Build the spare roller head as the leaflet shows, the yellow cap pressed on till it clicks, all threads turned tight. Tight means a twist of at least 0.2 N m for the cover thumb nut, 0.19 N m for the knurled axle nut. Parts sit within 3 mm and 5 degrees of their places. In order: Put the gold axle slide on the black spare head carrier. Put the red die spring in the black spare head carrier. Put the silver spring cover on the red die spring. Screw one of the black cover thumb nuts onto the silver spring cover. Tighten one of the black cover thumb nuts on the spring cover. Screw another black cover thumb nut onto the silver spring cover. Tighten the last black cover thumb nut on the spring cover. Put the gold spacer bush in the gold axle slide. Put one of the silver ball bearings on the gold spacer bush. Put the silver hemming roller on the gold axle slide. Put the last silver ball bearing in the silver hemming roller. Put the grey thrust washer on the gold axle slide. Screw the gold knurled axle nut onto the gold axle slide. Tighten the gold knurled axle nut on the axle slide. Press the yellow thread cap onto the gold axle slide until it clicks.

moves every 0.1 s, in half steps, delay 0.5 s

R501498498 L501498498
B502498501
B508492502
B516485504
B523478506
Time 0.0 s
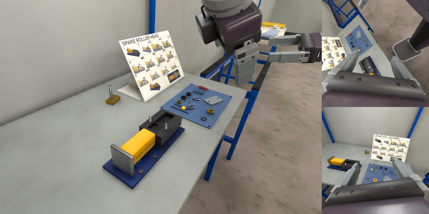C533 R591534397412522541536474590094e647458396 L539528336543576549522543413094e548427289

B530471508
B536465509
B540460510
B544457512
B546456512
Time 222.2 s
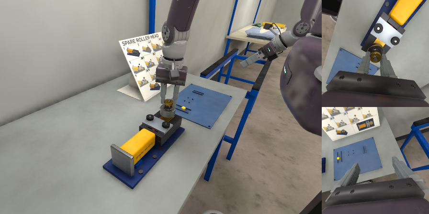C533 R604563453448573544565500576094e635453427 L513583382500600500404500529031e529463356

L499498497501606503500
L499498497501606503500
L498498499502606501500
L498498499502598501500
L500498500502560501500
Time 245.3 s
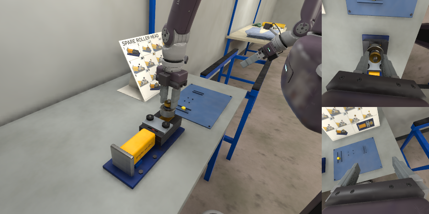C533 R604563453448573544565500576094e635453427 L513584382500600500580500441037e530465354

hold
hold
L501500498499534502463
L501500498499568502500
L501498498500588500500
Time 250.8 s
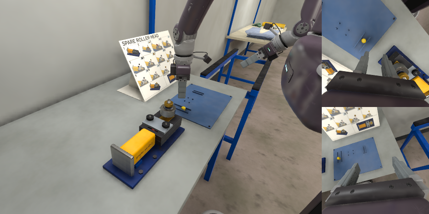C533 R604563453448573544565500576094e635453427 L528588406511599500498500400038e538477364

L513532524522446480500
L505524515515464488500
L501514504510482497500
L499508497
hold
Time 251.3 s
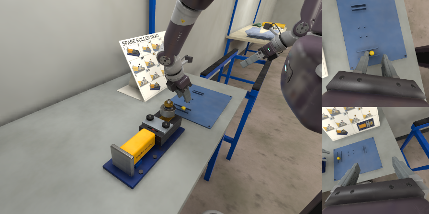C533 R604563452448573544565500576094e635453427 L534597415541585532562500422038e529491361

hold
L501500498500500500500
hold
hold
hold
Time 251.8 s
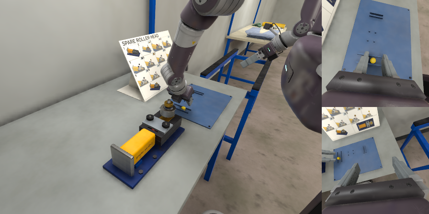C533 R604563453448573544565500576094e635453427 L535603419536577553582500443038e531499358

L500512500500498500492
L499526504
L499528504
L500526500
L499516497
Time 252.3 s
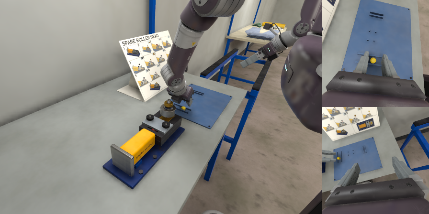C533 R604563453448573544565500576094e635453427 L535603419536577553582500443038e531499358

L499508497
hold
hold
hold
hold
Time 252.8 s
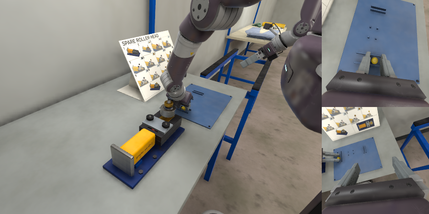C533 R604563453448573544565500576094e635453427 L535610420536577553583500444030e531506358

L501498496501500498470
hold
hold
L501498498
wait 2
L501490498
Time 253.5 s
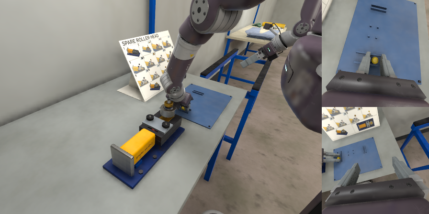C533 R604563453448573544565500576094e635453427 L535611420536577553583500444018e531507358

L499476496500498500500
L498460493500492500500
L494446487500486500500
L486432474500480500500
L477422458500472500500
L467422443500464500500
L461430433499460497500
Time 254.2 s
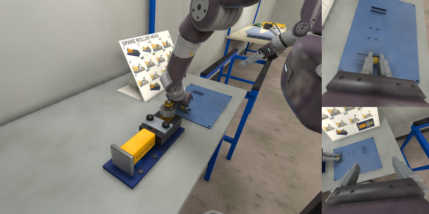C533 R604563453448573544565500576094e635453427 L535609420536576554583500444018e531505358

L457438425499458497500
L453444419500458500500
L450452416500460500500
L448460413498464499500
L458472429498472499500
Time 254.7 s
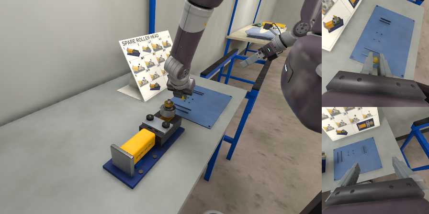C533 R604564453448573544565500576094e635453427 L530590412522576561594501466018e532483351

L474488459498484499500
L488500481
L496504494
L499504497
L499504497
